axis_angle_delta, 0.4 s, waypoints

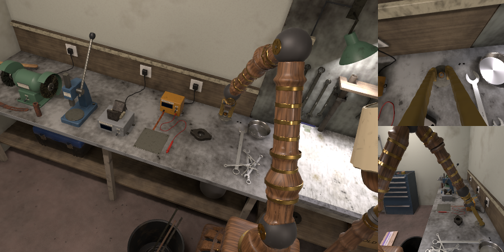R 363 -763 91, 2 -49 -87, -100 -4 0, 31. Camera 329 622 1227, 13 -71 -69, -95 -29 12

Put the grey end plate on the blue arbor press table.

position: 9.6 10.6 3.9; rotation: 0.71 0.10 0.70 0.4; gripper: 0.1
